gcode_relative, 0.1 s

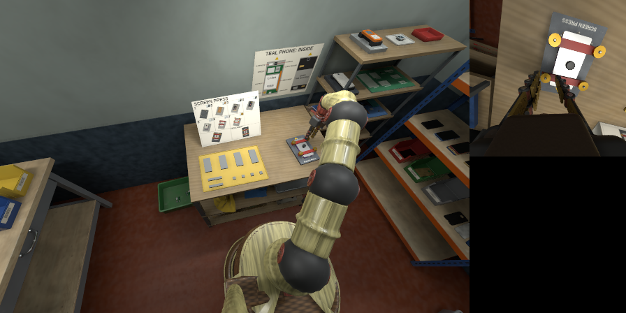R 709 -380 84, 0 0 -100, -47 88 0, 34. Base. Camera 50 178 967, 53 -6 -85, -11 -99 0

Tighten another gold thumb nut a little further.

G91 G1 X-3.5 Y3.1 Z1.0 A0.0 B-0.1 C8.5 S34.1
